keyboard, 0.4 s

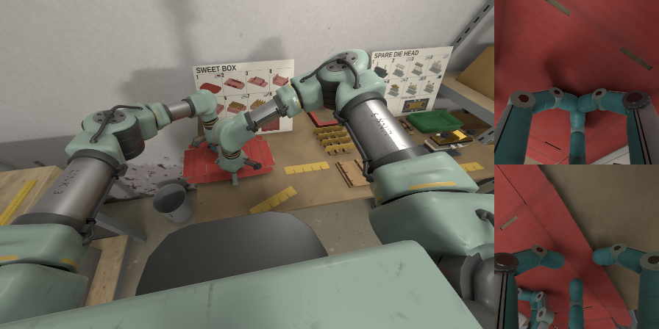R -52 537 362, -2 99 15, -78 8 -62, 37, tips 0 -25 132, 26 14 135, -21 12 132. L -106 554 471, 17 98 -11, -92 19 33, 0, tips 0 8 129, 6 -2 131, -6 -2 130. Base. Head -10 53. Camera 1394, 0 80 60, 100 0 0

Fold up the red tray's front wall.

R> a1 r10 w6 x12 index -4 -2 -3 L> thumb 0 -6 -4 index -9 4 -7 middle 8 3 -7
